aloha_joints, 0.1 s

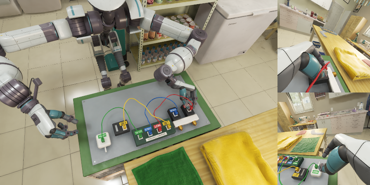R joints 151 75 -104 103 105 -43 46, 788 -339 205, 12 66 -74, 99 -12 5, 13, tips 22 34 154, 23 82 155, 9 54 93. L joints 116 51 -82 117 21 -104 159, 841 276 80, 82 -5 -57, -8 -100 -3, 2, tips 20 -42 153, 24 -73 155, 9 -55 81. Torso joints 288. Base. Camera 1080 -190 840, -48 24 -85, 37 93 5
[2.027, 0.886, -1.430, 2.041, 0.360, -1.819, 2.779, 0.02, 0.020, -0.042, 0.153, 0.024, -0.073, 0.155, 0.009, -0.055, 0.081, 2.640, 1.303, -1.814, 1.800, 1.836, -0.751, 0.811, 0.11, 0.022, 0.034, 0.154, 0.023, 0.082, 0.155, 0.009, 0.054, 0.093, 0.288, 0.000, 0.000, 0.000]

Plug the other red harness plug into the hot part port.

[2.019, 0.892, -1.409, 2.044, 0.386, -1.809, 2.792, 0.00, 0.021, -0.047, 0.151, 0.025, -0.068, 0.153, 0.009, -0.055, 0.081, 2.640, 1.303, -1.814, 1.801, 1.835, -0.751, 0.812, 0.11, 0.022, 0.034, 0.154, 0.023, 0.082, 0.155, 0.008, 0.054, 0.093, 0.288, 0.000, 0.000, 0.000]
